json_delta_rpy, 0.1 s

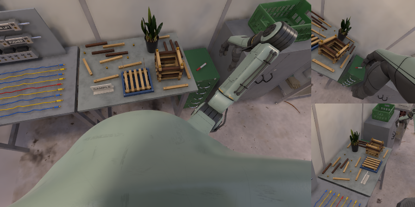R 520 -452 336, 0 0 -100, 100 -8 0, 80, tips 20 3 149, 30 100 150, 8 103 150, -14 48 80. Base. Camera 91 -12 878, 43 -8 -90, -19 -98 0

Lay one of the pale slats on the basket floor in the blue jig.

{"arm": {"position": {"x": 13.9, "y": 18.3, "z": 0.6}, "rotation": {"roll": -0.2, "pitch": 0.0, "yaw": -0.7}, "grip": 0.55, "thumb": {"thumb_x": 0.0, "thumb_y": 2.8, "thumb_z": 0.6}, "index": {"index_x": -0.3, "index_y": -3.4, "index_z": 0.1}, "middle": {"middle_x": 0.0, "middle_y": -3.5, "middle_z": 0.0}}}
